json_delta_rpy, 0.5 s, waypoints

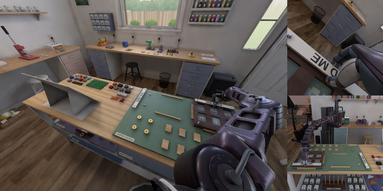R 173 -782 49, 0 0 -100, 50 -87 0, 24, tips 12 20 104, 20 56 105, 5 56 105, -8 35 47, -18 35 43. Base. Camera 115 -57 564, 59 -48 -65, -63 -77 0

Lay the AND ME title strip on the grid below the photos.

{"arm": {"position": {"x": 0.1, "y": -0.1, "z": -0.3}, "grip": 0.56, "thumb": {"thumb_x": 0.3, "thumb_y": -11.4, "thumb_z": 0.1}, "index": {"index_x": 0.1, "index_y": 10.7, "index_z": 0.1}, "middle": {"middle_x": 0.0, "middle_y": 11.3, "middle_z": 0.2}, "ring": {"ring_x": 0.1, "ring_y": -1.3, "ring_z": 3.1}, "little": {"little_x": 0.0, "little_y": -1.0, "little_z": 3.0}}}
